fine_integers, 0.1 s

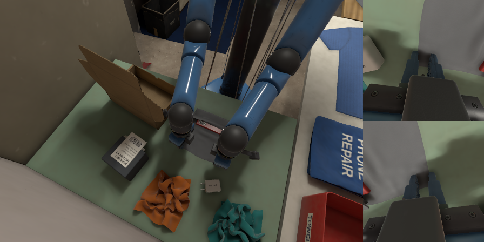R 657 -53 13, 0 0 -100, 99 -17 0, 21. L 660 111 13, 0 0 -100, -100 -5 0, 21. Base. Camera 889 78 702, -41 -23 -88, -45 89 -2
65658,-5315,1324,-23984,-20256,-35,2058,66005,11122,1321,-22718,21669,-43,2083,0,0,0

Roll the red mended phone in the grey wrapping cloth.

65685,-5317,987,-23895,-20332,-11,1171,66031,11124,883,-22731,21683,-36,1084,0,-5,-2
